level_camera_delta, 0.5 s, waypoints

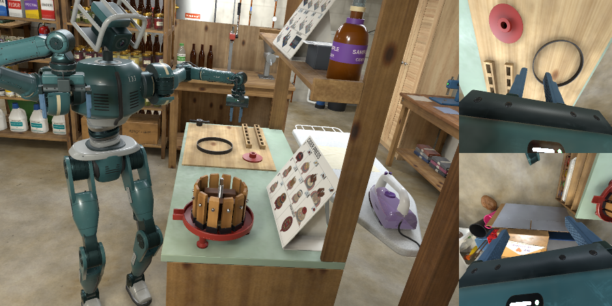R -452 389 1061, 0 100 0, 94 0 34, 110. L 87 610 1792, 0 100 0, -100 0 4, 33. Base. Camera 798, 4 41 91, 100 -9 0

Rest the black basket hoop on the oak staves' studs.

R500500500 L506610540499490499500
